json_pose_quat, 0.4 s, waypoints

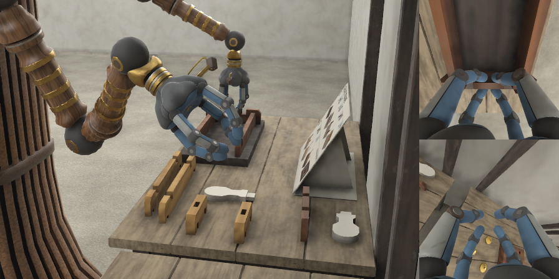R 680 -398 1122, 80 -21 -57, -25 -97 1, 40, tips 0 -30 179, 30 0 179, 0 30 178, -30 0 178. L 487 726 868, -1 -1 -100, -69 -72 1, 23, tips 0 22 177, 20 2 176, -3 -21 176, -22 -3 177. Base. Camera 883 -1448 1500, -21 92 -33, 97 22 0
{"right": {"position": [0.680, -0.398, 1.122], "rotation": [0.064, 0.878, -0.106, 0.462], "gripper": 0.040, "thumb": [0.000, -0.030, 0.179], "index": [0.030, 0.000, 0.179], "middle": [0.000, 0.030, 0.178], "ring": [-0.030, 0.000, 0.178]}, "left": {"position": [0.487, 0.726, 0.868], "rotation": [0.007, 0.927, -0.375, -0.002], "gripper": 0.023, "thumb": [0.000, 0.022, 0.177], "index": [0.020, 0.002, 0.176], "middle": [-0.003, -0.021, 0.176], "ring": [-0.022, -0.003, 0.177]}, "base": [0.000, 0.000, 0.000]}

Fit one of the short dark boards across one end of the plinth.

{"right": {"thumb": [0.000, -0.029, 0.178], "index": [0.029, 0.001, 0.178], "middle": [0.000, 0.029, 0.178], "ring": [-0.029, 0.000, 0.178]}, "left": {"position": [0.486, 0.726, 0.868], "rotation": [0.008, 0.927, -0.375, -0.002], "gripper": 0.030, "thumb": [0.000, 0.025, 0.177], "index": [0.025, 0.001, 0.176], "middle": [-0.002, -0.024, 0.177], "ring": [-0.025, -0.002, 0.176]}}
